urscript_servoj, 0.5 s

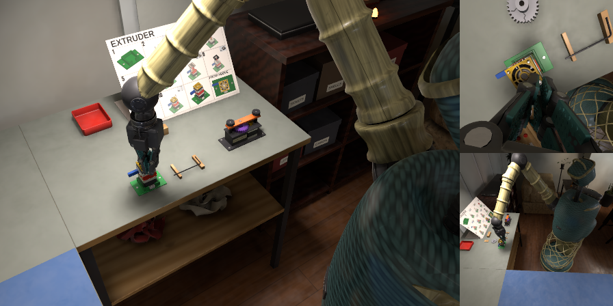R joints 147 16 7 112 -28 -39 -75, 688 -270 101, 0 0 -100, -100 -7 0, 5. Torso joints 557. Base. Camera 293 447 895, 17 -71 -68, -97 -26 2
servoj([2.5649, 0.2822, 0.1182, 1.9533, -0.4910, -0.6760, -1.3056])
rq_move(243)
set_torso([0.557])
set_base([0.000, 0.000, 0.0000])

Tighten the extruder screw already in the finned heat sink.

servoj([2.5575, 0.1189, -0.0081, 1.9248, -0.1759, -0.6260, -0.7404])
rq_move(220)
set_base([0.000, 0.000, 0.0004])
